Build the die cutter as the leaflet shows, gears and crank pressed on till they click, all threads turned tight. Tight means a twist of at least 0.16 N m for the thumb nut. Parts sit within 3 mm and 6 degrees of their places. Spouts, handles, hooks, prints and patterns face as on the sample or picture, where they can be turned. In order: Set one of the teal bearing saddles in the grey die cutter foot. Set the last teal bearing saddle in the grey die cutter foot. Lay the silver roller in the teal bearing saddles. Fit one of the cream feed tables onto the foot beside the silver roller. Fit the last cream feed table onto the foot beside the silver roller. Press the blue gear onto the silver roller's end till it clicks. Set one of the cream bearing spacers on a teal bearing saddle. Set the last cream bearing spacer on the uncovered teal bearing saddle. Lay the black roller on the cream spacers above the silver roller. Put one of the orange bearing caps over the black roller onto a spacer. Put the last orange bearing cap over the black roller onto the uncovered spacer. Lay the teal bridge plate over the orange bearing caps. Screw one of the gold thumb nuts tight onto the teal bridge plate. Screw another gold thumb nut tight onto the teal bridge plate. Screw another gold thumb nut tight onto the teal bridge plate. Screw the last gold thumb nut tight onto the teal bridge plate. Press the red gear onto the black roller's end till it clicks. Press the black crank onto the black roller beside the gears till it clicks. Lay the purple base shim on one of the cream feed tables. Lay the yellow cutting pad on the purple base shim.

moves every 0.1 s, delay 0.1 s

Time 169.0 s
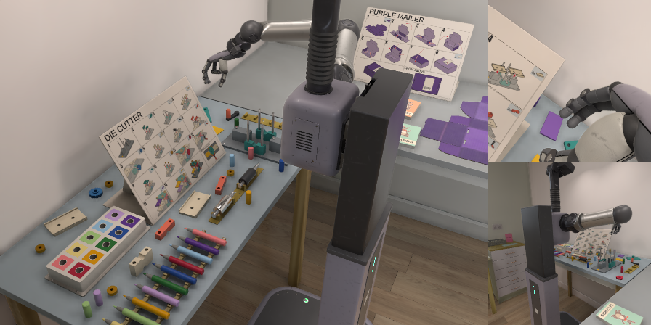C536 R475693626484594470412500547037t513515604i520565605m505564605r492533555e577656636

hold
B496501500
B486504500
B472509500
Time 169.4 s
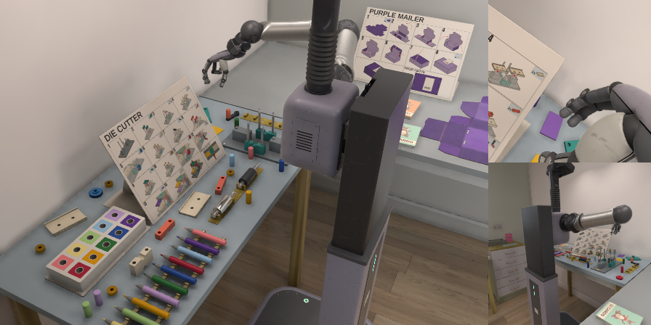C536 R475693626485594470412501547039t513513604i520565605m505565605r492534556e577656636

B458513500
B447516500
B441517499
B438518499
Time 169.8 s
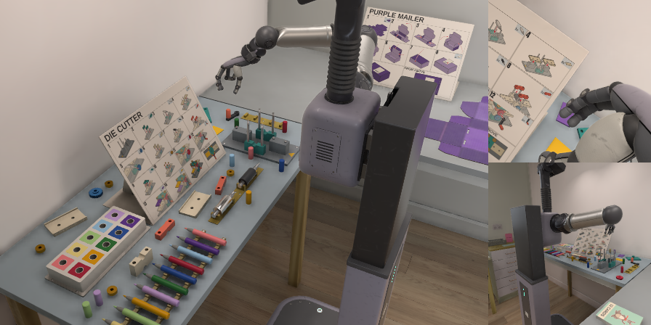C536 R486693615485594470412500547039t513513604i520565605m505565605r492534556e589656625

B440518499
B445517500
B454514500
B465510500
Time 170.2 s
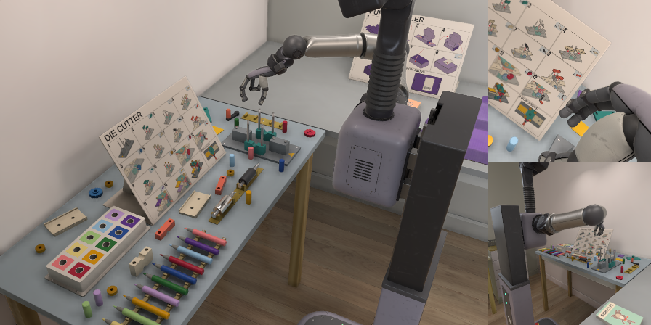C536 R505692597484594470412500547040t513513604i520565605m505565605r492534556e607656607

B479506500
hold
hold
hold
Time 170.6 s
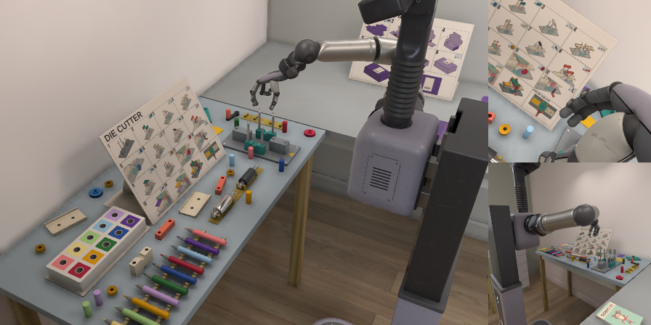C536 R513692589484594470412500547040t513513604i520565605m505565605r492534556e615656599

hold
hold
hold
hold
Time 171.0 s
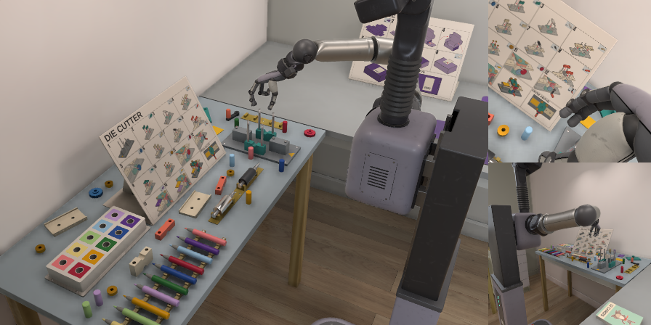C536 R512693590484594470412500547040t513513604i520565605m505565605r492534556e615656600

hold
R495501490501500500500
R491503480503500499500
R483510465506500498500
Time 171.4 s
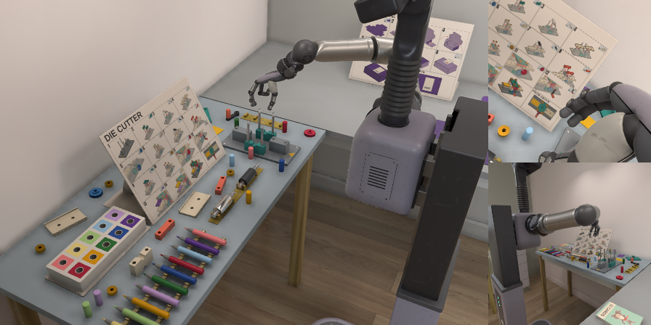C536 R512693589484594470412500547040t513513604i520565605m505565605r492534556e614656600

R478519454509501497500
R473528444512501497500
R471535438514501497500e425460491
R469539435515500497500e410468483
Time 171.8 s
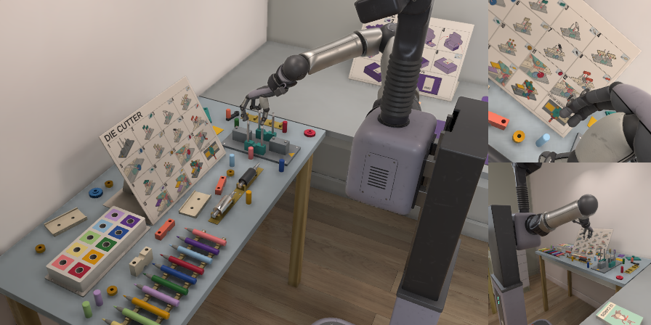C536 R505699574488597481412498548040t513513604i520565605m505565605r492534556e603645600

R469541435515500497500e402480474
R469543435515500497500
R470543436514500497500
R472540440513500497500
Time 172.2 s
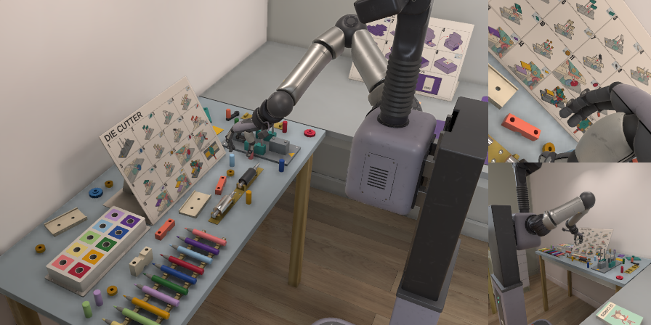C536 R495714554492600499412493547040t513513604i520565605m505565605r492534556e572636592

R476536446511499498500
R482528458508499498500
R488520470505499499500
R494511484
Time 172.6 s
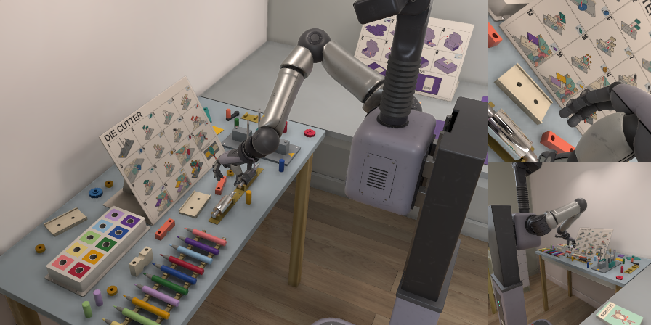C536 R487725538495599511411490546040t513513604i520565605m505565605r492534556e546640575

R497504493501500500500
hold
R500499499
hold
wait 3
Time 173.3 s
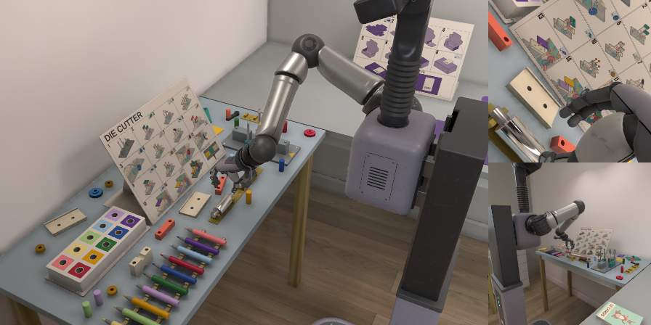C536 R486727535495599512411490545040t513513604i520565605m505565605r492534556e541642571

R500499501
hold
hold
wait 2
R499507499
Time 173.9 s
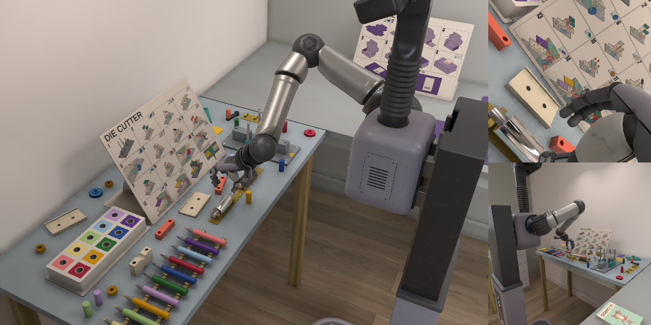C536 R486727535495599512411490545040t513513604i520565605m505565605r492534556e542641571

R497515498
R495525498e489520496
R493530497e487524494
R494531497e488525495
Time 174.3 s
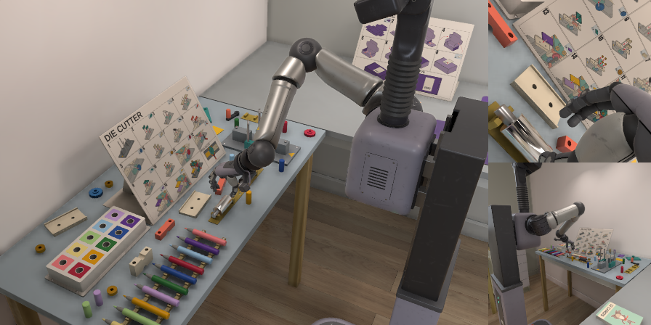C536 R484732535495599512411490545040t513513604i520565605m505565605r492534556e540644570

R496528498
R498523499
R499518499
R500512499
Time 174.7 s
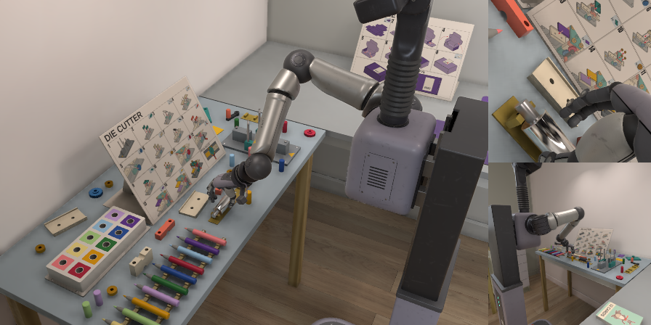C536 R483742535495599512411490545040t513513604i520565605m505565605r492534556e536652569

hold
hold
Rt500504500i500496500m500496500
Rt500505500i500495500
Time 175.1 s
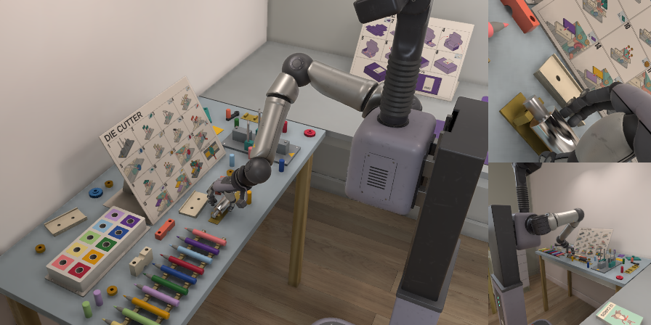C536 R483744535495599512411490545039t513513604i520565605m505565605r492534556e535654568

Rt500505500i500495500m500496500
Rt500504500i500495500m500496500
Rt500504500i500495500m500496500
Rt500504500i500494500m500496500
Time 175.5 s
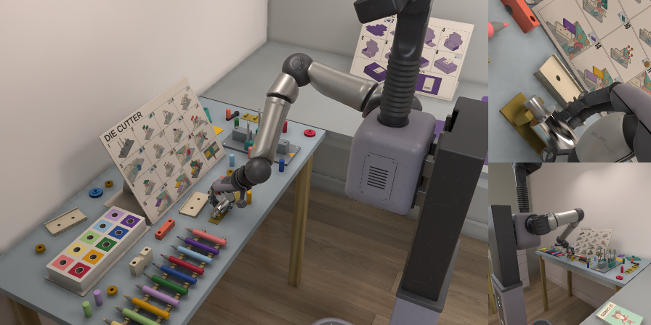C536 R483744535495599512411490545028t513518604i520559606m505559605r492534556e535654568

Rt500499500i500499500m500496500
Rt500506499i500496499m500498500
Rt501518495i499491497m500494497r500500498
Rt503529489i498486495m500489495
Rt503531488i498485495m500488495r500500497
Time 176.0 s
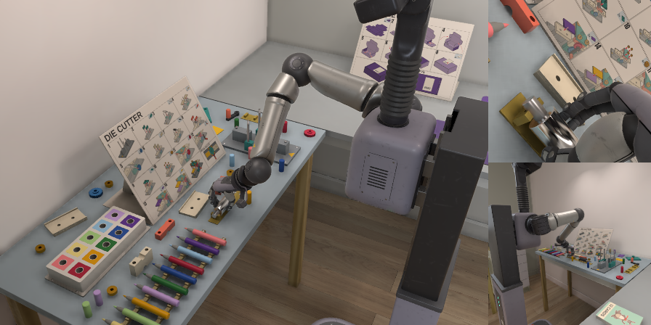C536 R483744535495599512411490545025t513519604i520557605m505557605r492534555e535654568

Ri498484495m499487495
Rr500500498
Rr500500498
Rr500500498
hold
Rr500500498
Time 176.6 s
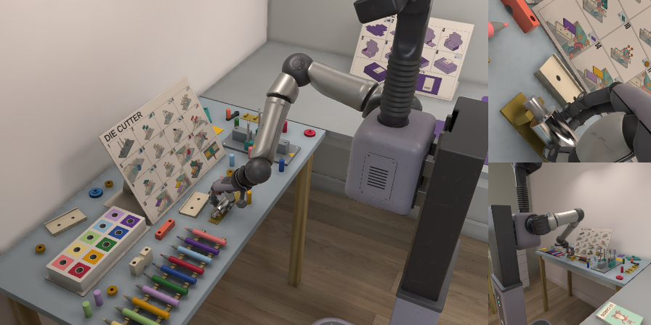C536 R483744534495599512411490545023t513521604i520557605m505557605r492534551e535654568

R500494499
R500485499
R502471504r500501498
R505458513
R511451528
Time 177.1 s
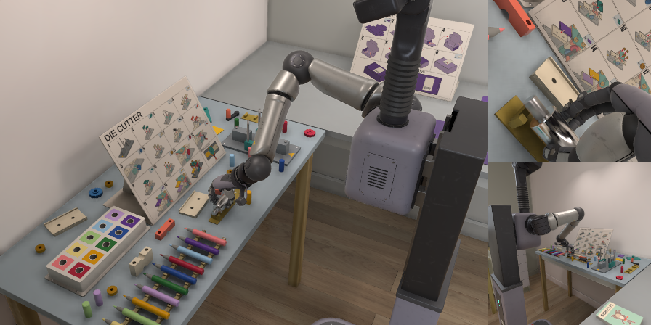C536 R483742534495599512411490545023t513521604i520557605m505557605r492534549e536651569

R517454544e543467535
R522461558t504529488r500501499e554473542
R525468565
R526472568
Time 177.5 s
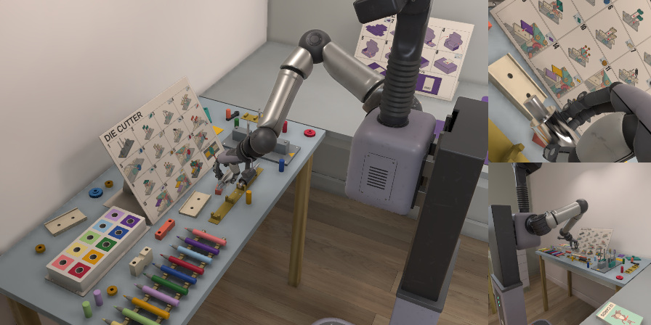C536 R487726547495599512411490545023t513521604i520557605m505557605r492535547e549640579

R527474568
R527477569
R527479570
R526481570
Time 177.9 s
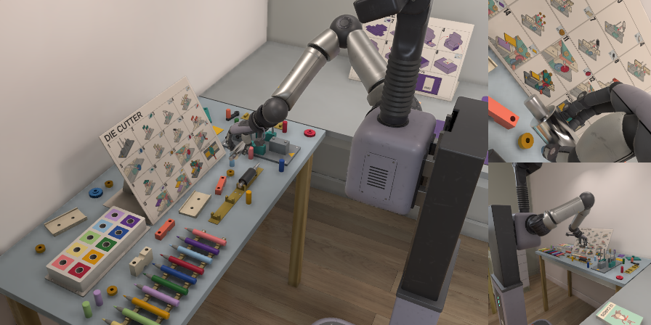C536 R496718571495599512411490545023t513521604i520557606m505557605r492536547e571636592

R526482571
R526485570e559516511
R527487571
R524494564
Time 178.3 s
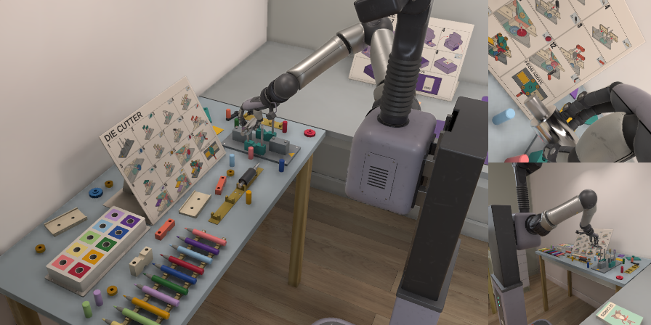C536 R504712595495599512411490545023t513521604i520557606m505557605r492536547e593638597

R520504554
R514517537
R508529520
R503536507
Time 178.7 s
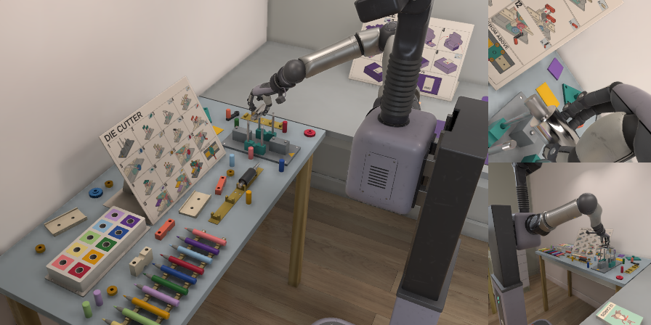C536 R511713614495599512411490545023t513521604i520557606m505557605r492536547e605644599

R501539501
R500537499
R500532499
R500522498
